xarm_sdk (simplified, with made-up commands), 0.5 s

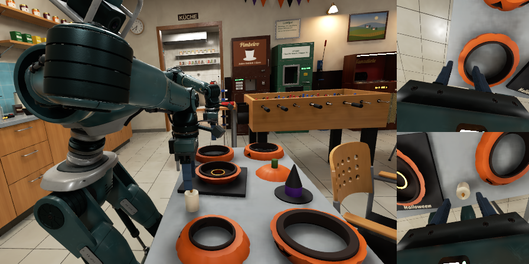R 323 -162 89, 0 1 -100, 0 -100 -1, 60. L 376 312 77, 0 0 -100, 0 -100 0, 46. Base. Camera 410 -699 350, -10 97 -24, 99 9 -6
right.set_servo_cartesian([322.6, -162.2, 88.9, -179.5, -0.1, -0.1])
right.set_gripper_position(466)
left.set_servo_cartesian([376.1, 311.9, 76.9, -179.8, -0.1, 0.0])
left.set_gripper_position(358)
base.move(0.0, 0.0, 0.0)

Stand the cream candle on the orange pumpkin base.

right.set_servo_cartesian([323.5, -163.1, 37.3, -179.0, -0.1, -0.1])
left.set_servo_cartesian([376.3, 311.7, 77.5, -179.8, -0.1, 0.0])
base.move(-0.1, 0.0, 0.0)
